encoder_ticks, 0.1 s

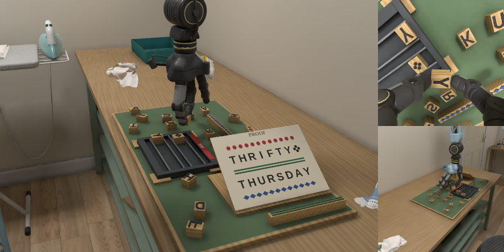R joints -37 68 2 116 6 -5 -41, 446 320 90, 1 4 -100, 29 95 4, 26, tips 0 -26 176, 30 105 172, 0 23 178, -30 110 168. Torso joints 842. Camera 452 -630 484, 0 91 -41, 100 0 1
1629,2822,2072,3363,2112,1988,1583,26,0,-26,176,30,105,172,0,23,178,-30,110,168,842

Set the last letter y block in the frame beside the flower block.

1668,2827,2092,3391,2260,1947,1642,11,0,-22,175,30,103,172,0,18,176,-30,106,170,844
